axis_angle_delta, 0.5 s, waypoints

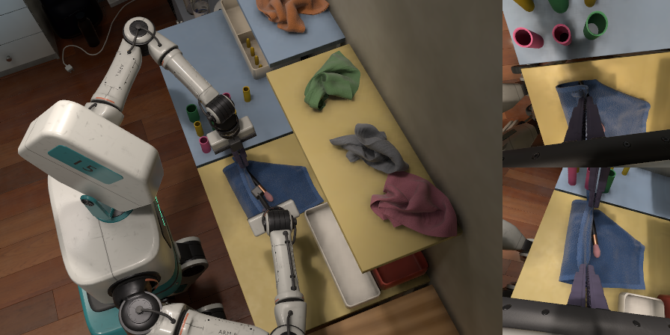R 413 6 72, 4 51 -86, 100 5 8, 4. L 401 188 70, 9 -13 -99, 100 5 8, 4. Base. Camera 267 -600 1515, 9 46 -88, 93 -35 -9

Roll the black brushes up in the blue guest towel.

right position: 1.1 0.1 -1.9; rotation: 0.09 -0.99 -0.06 3.4; gripper: 0.0
left position: 1.2 0.1 -2.0; rotation: 0.08 -1.00 0.01 3.2; gripper: 0.0
base: 0.0 0.0 0.0
